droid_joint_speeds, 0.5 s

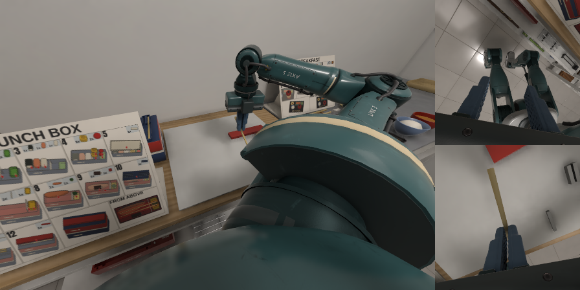R joints 83 106 -69 123 -81 101 64, 269 -458 148, -1 0 -100, -71 -71 1, 5. L joints 122 77 -92 132 -55 93 -126, 282 234 221, -4 -27 -96, -12 -95 28, 50. Torso joints 359. Base. Head -53 42. Camera 80 -67 444, 45 -59 -67, -80 -60 0

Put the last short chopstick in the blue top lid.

[-0.07, -0.72, 0.13, -0.29, -0.14, 0.13, -1.40, 0.96, 0.00, 0.00, 0.00, 0.00, 0.00, 0.00, 0.00, 0.55, 0.000, 0.000, 0.000, 0.000, 0.00, 0.00]
